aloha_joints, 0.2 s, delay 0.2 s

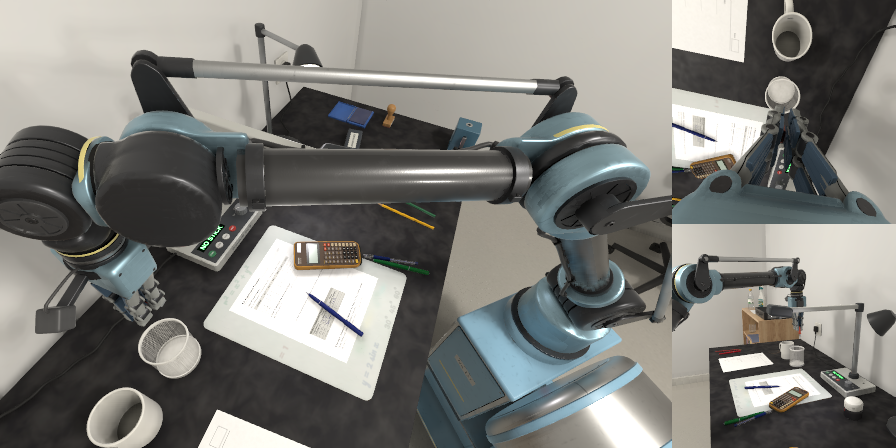R joints -76 41 87 -1 86 -61, 479 860 222, 3 6 -100, 69 72 6, 8. Camera 190 705 695, 55 -30 -78, -39 -92 8
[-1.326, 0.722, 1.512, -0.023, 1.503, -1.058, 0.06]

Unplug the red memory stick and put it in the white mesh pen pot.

[-1.332, 0.753, 1.548, -0.016, 1.538, -1.044, 0.00]
